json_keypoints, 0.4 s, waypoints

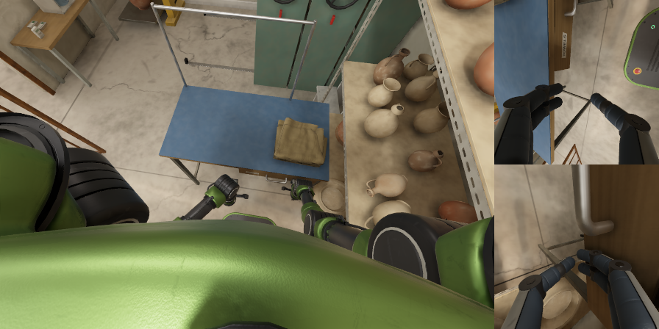R 415 -227 692, 57 0 -82, 82 1 57, 3, tips 0 -11 145, 12 9 146, -12 9 147. L 290 113 882, 50 0 -87, -87 0 -50, 41, tips 0 30 146, 12 -29 147, -12 -29 147. Base. Camera 84 10 1800, 35 6 -93, 16 -99 0
{"right": {"points": [346.4, -227.1, 790.0, 406.0, -227.0, 685.2, 424.5, -226.9, 698.2], "thumb": [0.0, -10.9, 145.3], "index": [11.5, 8.7, 146.5], "middle": [-11.5, 8.7, 146.6]}, "left": {"points": [230.5, 113.1, 986.4, 263.8, 113.0, 867.1, 316.9, 113.0, 897.7], "thumb": [0.0, 29.8, 145.9], "index": [11.5, -28.7, 146.7], "middle": [-11.5, -28.5, 146.7]}, "base": [0.0, 0.0, 0.000]}

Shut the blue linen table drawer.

{"right": {"points": [347.8, -227.2, 790.9, 401.9, -227.0, 682.6, 428.6, -226.9, 700.8], "thumb": [0.0, -10.9, 145.8], "index": [11.5, 18.1, 148.9], "middle": [-11.5, 18.7, 148.8]}, "left": {"points": [231.2, 112.7, 986.5, 263.0, 112.8, 866.5, 318.3, 112.9, 898.0], "thumb": [0.0, 30.8, 145.9], "index": [11.5, -29.4, 146.7], "middle": [-11.5, -30.5, 146.7]}, "base": [0.0, -0.4, 0.000]}
